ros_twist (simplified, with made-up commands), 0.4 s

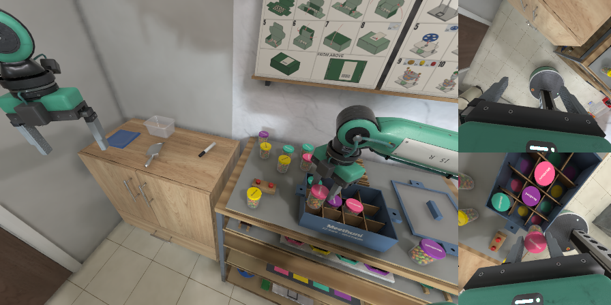R 430 -322 168, 1 0 -100, -96 -28 -1, 45. L 499 283 334, 0 0 -100, 0 -100 0, 110. Base. Camera 138 -13 577, 76 -10 -64, -14 -99 0

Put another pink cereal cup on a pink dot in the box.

right_twist: {linear: {x: -0.011, y: -0.015, z: -0.015}, angular: {x: 0.01, y: 0.00, z: 0.02}}
right_gripper: {position: 0.043}
left_twist: {linear: {x: 0.002, y: 0.001, z: -0.001}, angular: {x: 0.00, y: 0.00, z: 0.00}}
left_gripper: {position: 0.110}
cmd_vel: {linear: {x: 0.000, y: 0.000}, angular: {z: 0.000}}
